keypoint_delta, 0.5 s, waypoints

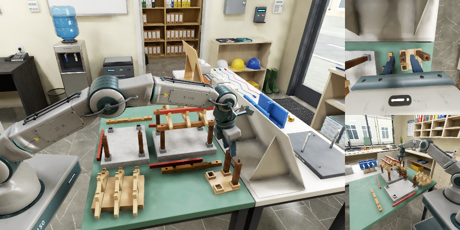R 216 507 644, 24 97 7, 28 1 -96, 42. Base. Camera 637, 0 49 87, 100 0 0

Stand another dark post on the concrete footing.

R501526499 B500500500
